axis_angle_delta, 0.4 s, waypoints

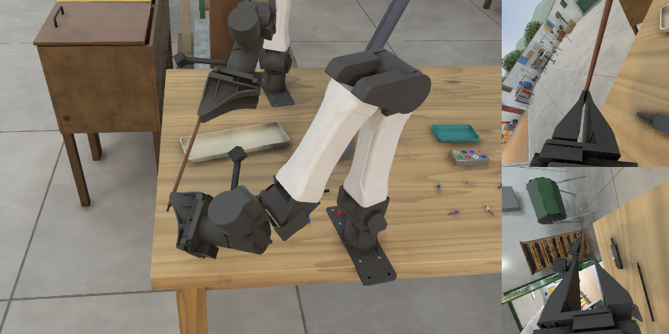R 333 79 192, 45 74 -50, -15 -49 -86, 28. L 408 218 113, 71 -64 -30, -54 -23 -81, 6. Camera 452 842 708, -21 -73 -64, -97 25 4

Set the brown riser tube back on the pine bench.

right position: -0.3 0.4 -0.1; rotation: 0.44 0.74 -0.50 48.7
left gripper: 0.0
